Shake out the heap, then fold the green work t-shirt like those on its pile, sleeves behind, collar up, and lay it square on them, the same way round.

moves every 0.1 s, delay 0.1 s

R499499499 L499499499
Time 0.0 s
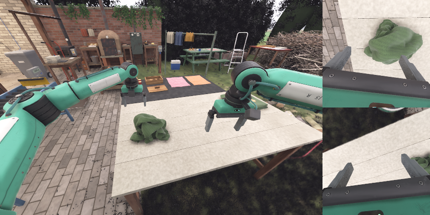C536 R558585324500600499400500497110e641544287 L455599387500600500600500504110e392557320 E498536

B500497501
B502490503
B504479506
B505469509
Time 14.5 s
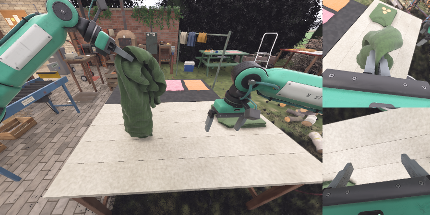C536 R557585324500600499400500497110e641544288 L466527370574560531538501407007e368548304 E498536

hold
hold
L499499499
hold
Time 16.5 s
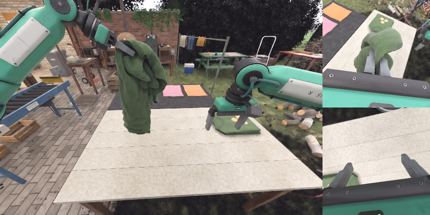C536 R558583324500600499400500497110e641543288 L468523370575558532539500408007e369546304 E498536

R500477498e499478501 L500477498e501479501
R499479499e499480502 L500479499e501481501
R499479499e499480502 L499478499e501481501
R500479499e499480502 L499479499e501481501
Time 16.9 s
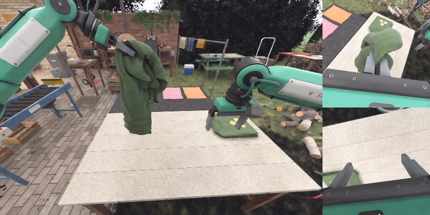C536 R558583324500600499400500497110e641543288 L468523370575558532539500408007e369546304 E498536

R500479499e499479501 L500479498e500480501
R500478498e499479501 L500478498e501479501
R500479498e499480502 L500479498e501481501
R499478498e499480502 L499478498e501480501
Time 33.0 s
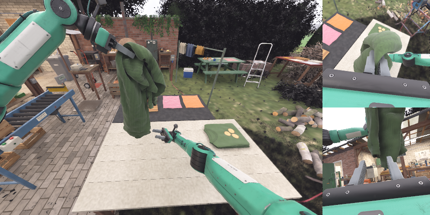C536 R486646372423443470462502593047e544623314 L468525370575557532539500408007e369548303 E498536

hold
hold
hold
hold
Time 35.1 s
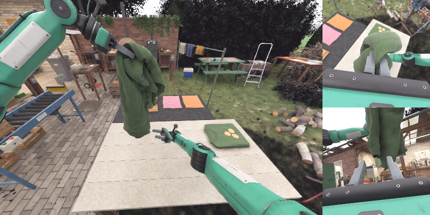C536 R486646372423443470462502592047e545623314 L468525369575557532539500408007e369548303 E498536

R488486490e526502500
R483483490
R481483490
R481484490
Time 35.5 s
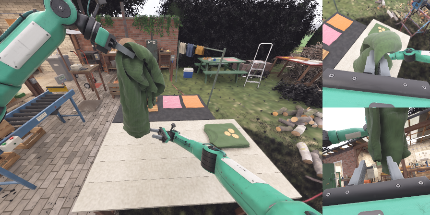C536 R480641369424443470462502592047e557624314 L468525369575557532539500408007e369547303 E498536

R483486491
R486487492
R490490494
R493493496
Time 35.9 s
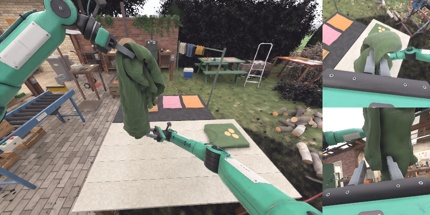C536 R472635366424443470462502592047e561624314 L468525370575557532539500408007e369548303 E498536

R497495497
hold
hold
R501499498500500500460
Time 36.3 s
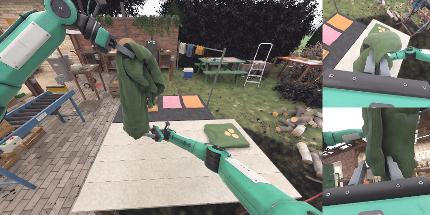C536 R470634366424443470462502592047e561624314 L468525370575557532539500408007e369548303 E498536

R501499498500500500460
R501499498500500500460
R502499498500500500478
hold
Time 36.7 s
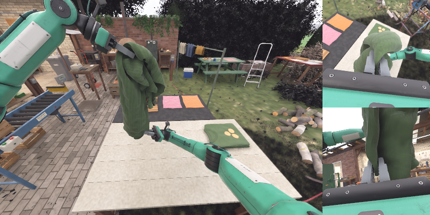C536 R470634366423443470462502592003e561624314 L468525370575557532539500408007e369548303 E498536

hold
hold
hold
hold
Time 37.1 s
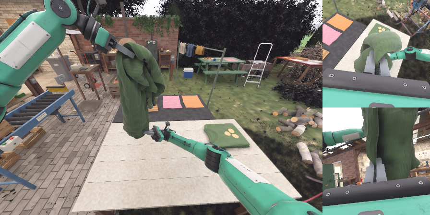C536 R470634365423443470462502592003e562624314 L468525370575557532539500408007e369547303 E498536

hold
hold
R502498498
hold
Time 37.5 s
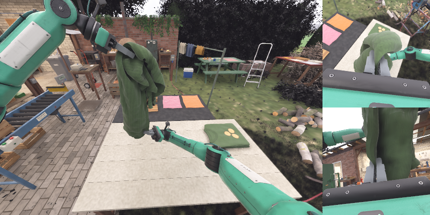C536 R470634365423443470462502592003e562624314 L468525370575557532539500408007e369548303 E498536

hold
hold
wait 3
R506491499500501500500 L496502498500500501500
R511481499499502499500 L489505498499500502500
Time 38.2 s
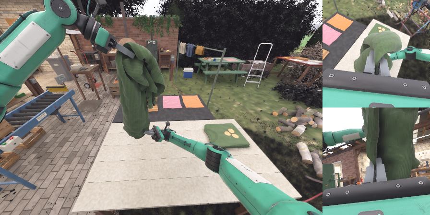C536 R470634365423443470462502592003e562624314 L468525370575557532539500408007e369548303 E498536

R517472500498503499500e535491502 L482509497498500504500
R521465500498504499500 L478512497498500505500
R522462500498505498500 L476514497498500506500e490502491
R522461500498505498500 L475514497498500506500e491500491
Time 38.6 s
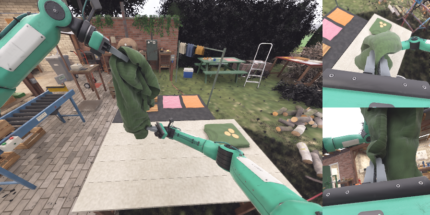C536 R476623366421444475466505594003e577621314 L460529369572562530539500408007e365549300 E498536

R522461500498505499500 L474513497498500506500
R522462500497504499500 L474513497497500506500
R522462500497504498500e531483496 L474514498497500506500
R522462500498505498500e530481496 L475514498498500506500
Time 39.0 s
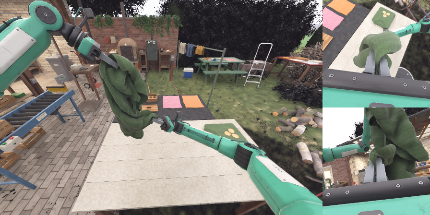C536 R485606366418445483473509596003e595616312 L448535369567569528539500408007e361550296 E498536

R523462500498505499500e528483495 L476514497498500506500
R522462500498504499500e526483494 L479513496497500506500
R522462500498504499500e524483494 L484512497497499506500
R522462500498505498500e523482493 L489511498498500506500
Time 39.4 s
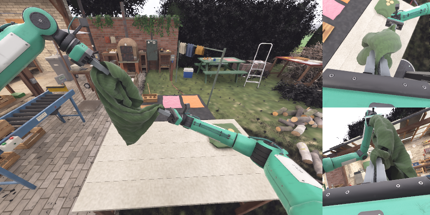C536 R494589367416447490481513597003e609608310 L437542368560576525538500408007e357551292 E498536

R522462500498505498500e523482492 L494511498498500506500
R520464500497505499500e520482493 L497510498497500507500
R515466500497505499500 L498509497497500507500
R509468499498504498500 L497509497498500506513
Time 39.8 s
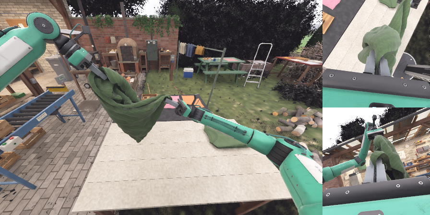C536 R503573368414450499488518598003e619600306 L433548368553582522539500408007e357551292 E498536

R504471498498504498500 L497508497498500505500
R501472498498505499500 L496505497498500504540
R499473498498505499500 L497502497499500502539
R499474499498505498500 L497500497500500501540
